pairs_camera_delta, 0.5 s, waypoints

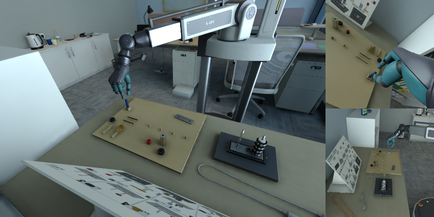R -176 -64 695, 13 83 55, -47 54 -70, 6, tips 15 30 122, 15 65 123, 7 36 86, -9 31 78, -18 32 70. Base. Camera 443, -6 -81 -59

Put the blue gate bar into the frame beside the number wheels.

position x=+1 y=+1 z=-1 thumb thumb_x=+0 thumb_y=+0 thumb_z=+0 index index_x=+0 index_y=+0 index_z=+0 ring ring_x=+0 ring_y=+0 ring_z=+0 little little_x=+0 little_y=+0 little_z=+0 | base forward=+0 left=+0 turn_left=+0.0
